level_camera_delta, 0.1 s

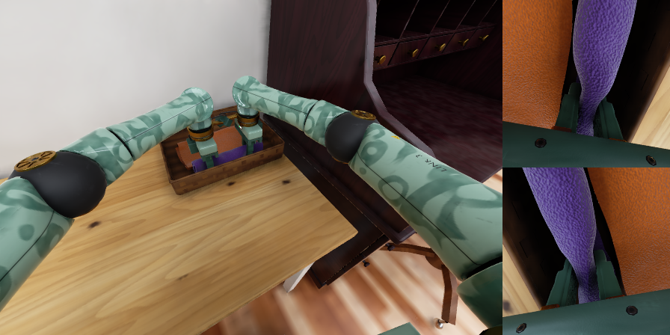R -13 418 486, -3 100 1, -44 -2 90, 21. L -137 420 419, 0 100 1, 44 1 -90, 16. Base. Head -14 46. Camera 1238, 0 72 70, 100 0 0

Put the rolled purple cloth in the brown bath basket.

R502504495498500498499 L502504496497500498499 B500500500 E501500
